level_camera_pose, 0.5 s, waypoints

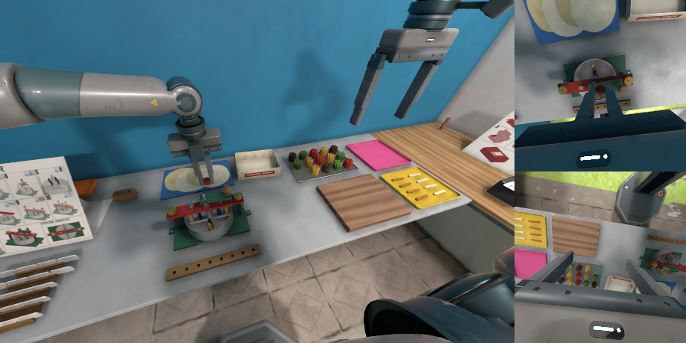R 301 180 407, 0 100 0, -96 0 -28, 128. L -163 388 395, 0 100 1, 96 0 28, 21. Base. Camera 598, 0 67 75, 100 0 0
R575545352500600500404500472128 L459597349500600501596500528021 B500500500

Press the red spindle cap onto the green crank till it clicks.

L455596343500600500596500528000
